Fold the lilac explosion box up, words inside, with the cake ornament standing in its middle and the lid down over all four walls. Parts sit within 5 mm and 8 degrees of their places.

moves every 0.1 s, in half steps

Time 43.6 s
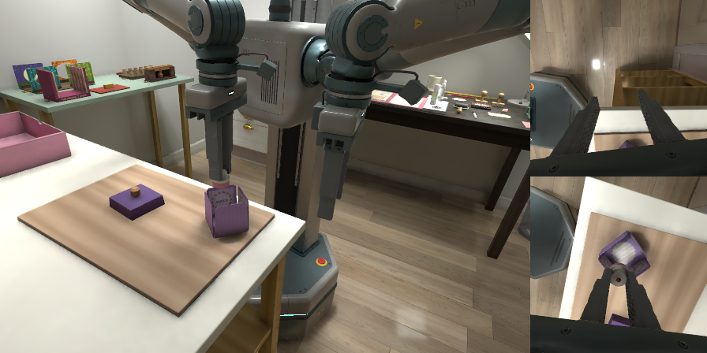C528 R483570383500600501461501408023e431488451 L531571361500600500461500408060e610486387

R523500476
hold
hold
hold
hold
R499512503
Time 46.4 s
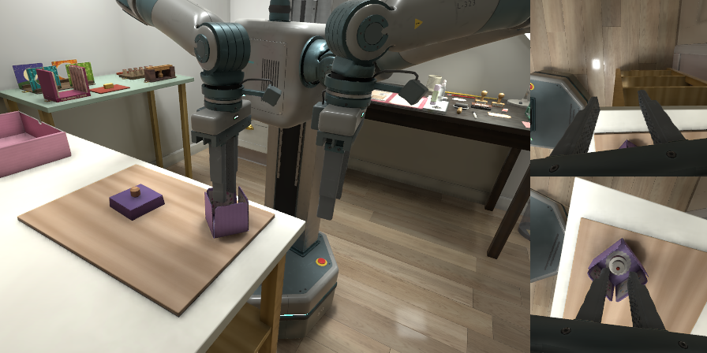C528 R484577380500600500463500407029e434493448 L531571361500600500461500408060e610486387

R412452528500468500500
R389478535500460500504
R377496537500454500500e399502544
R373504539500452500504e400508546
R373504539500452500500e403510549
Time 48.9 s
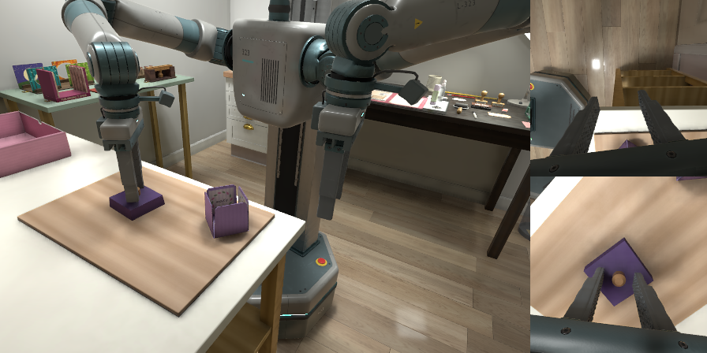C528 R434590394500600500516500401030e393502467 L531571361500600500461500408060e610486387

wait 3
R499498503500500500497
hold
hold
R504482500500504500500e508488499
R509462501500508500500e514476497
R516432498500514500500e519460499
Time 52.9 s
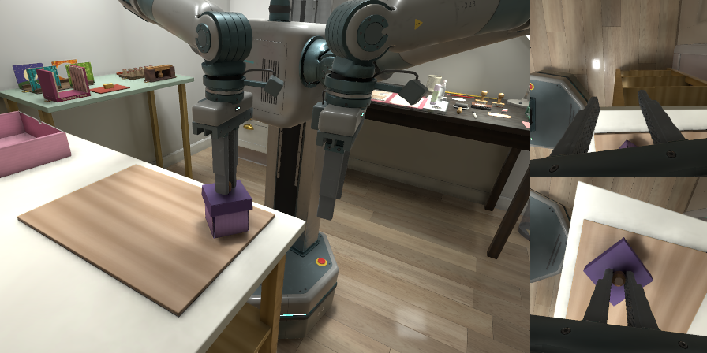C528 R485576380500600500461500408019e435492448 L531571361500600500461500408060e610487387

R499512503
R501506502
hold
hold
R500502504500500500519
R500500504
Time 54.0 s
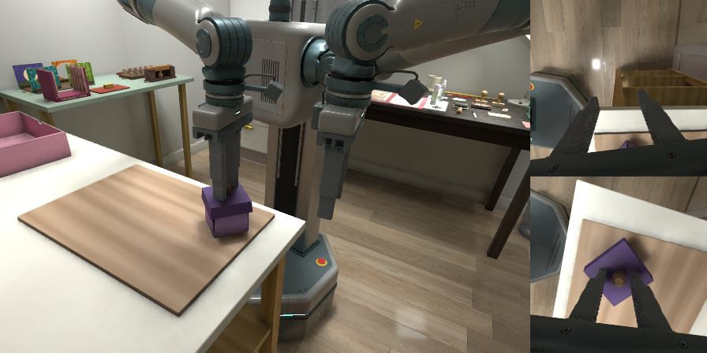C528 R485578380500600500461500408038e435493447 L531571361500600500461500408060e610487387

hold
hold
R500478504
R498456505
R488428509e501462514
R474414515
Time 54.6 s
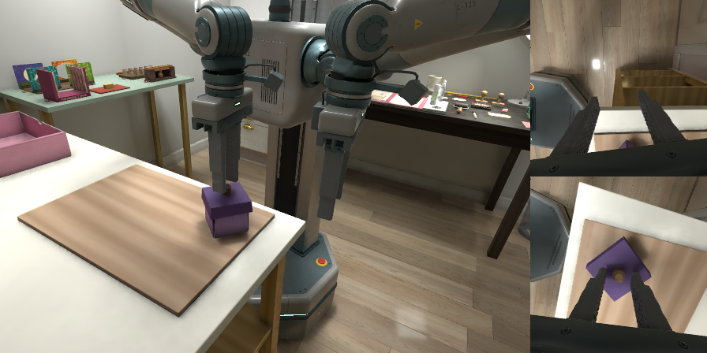C528 R484572381500600500461500408038e435491449 L531571361500600500461500408060e610487387

R449412524
R429422532
R431440531
R446458526
R471476518
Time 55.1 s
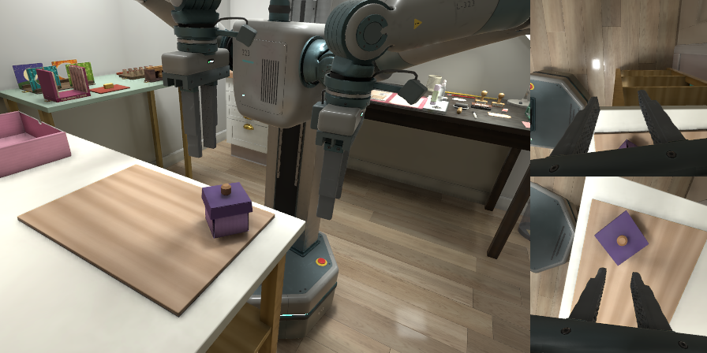C528 R472558385500600500461500408038e425481456 L531570361500600500461500408060e610487387

R487488510
hold
hold
hold
hold
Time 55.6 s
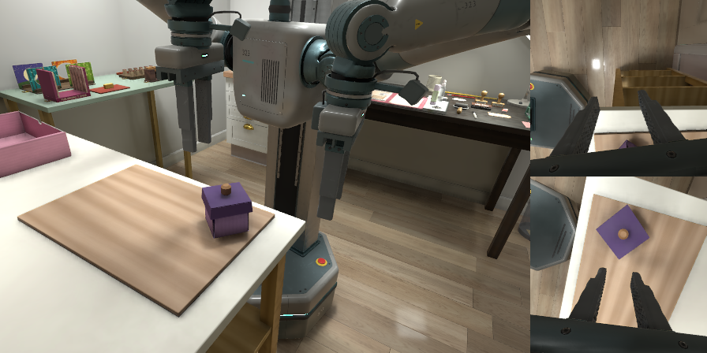C528 R471556386500600500461500408038e424481457 L531571361500600500461500408060e610487387

hold
hold
hold
hold
hold
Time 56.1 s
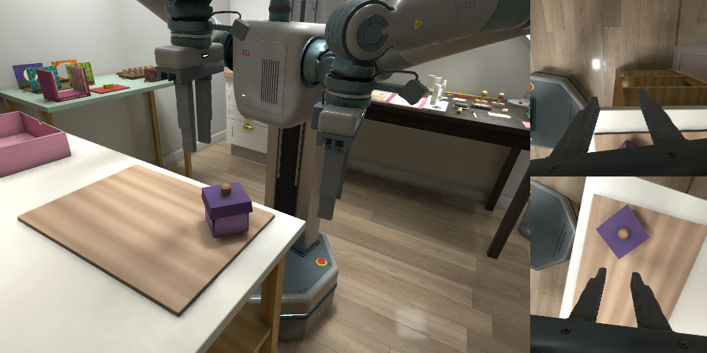C528 R471556386500600500461500408038e424481457 L531571361500600500461500408060e610487387

done
